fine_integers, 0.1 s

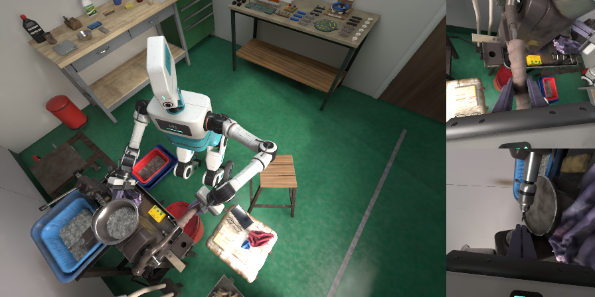R 639 -129 220, 91 -1 -40, -40 15 -91, 2. L 511 256 229, 26 -59 -77, -34 -80 50, 30. Base. Camera 673 532 1175, -47 -22 -85, -32 95 -7
63862,-12884,22046,-13679,16042,-9039,163,51130,25554,22870,24809,-3374,4713,3016,0,0,0

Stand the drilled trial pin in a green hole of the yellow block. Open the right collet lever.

63843,-12894,22064,-13681,16036,-9031,23,51057,25226,22868,24856,-3190,4765,10,-7,0,-4
